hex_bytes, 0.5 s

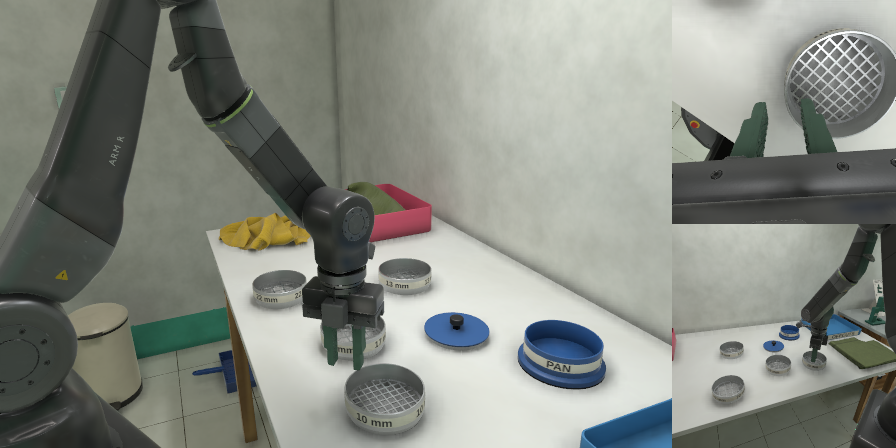R -6 441 646, -1 100 0, 93 1 -35, 30. Base. Camera 520, -2 33 94, 100 5 0

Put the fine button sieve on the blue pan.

8057FE9817F58017FFB9A800800800
